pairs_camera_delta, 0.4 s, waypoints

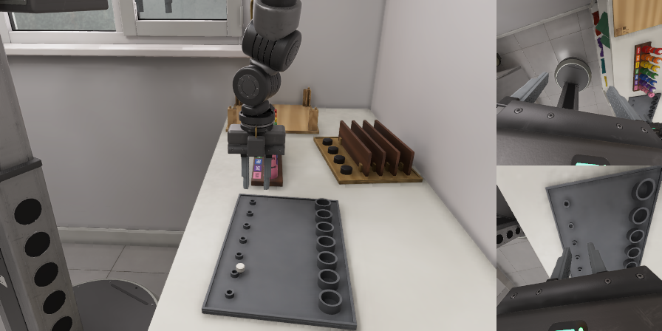R 17 35 789, 0 91 42, 100 3 -6, 31. L -295 -492 1182, 0 91 42, 85 22 -47, 110. Camera 473, 0 -91 -42

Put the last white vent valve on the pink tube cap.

R: position x=-28 y=+110 z=-117 rotation rx=+0.1 ry=+0.0 rz=+0.1 | L: position x=+0 y=+0 z=+0
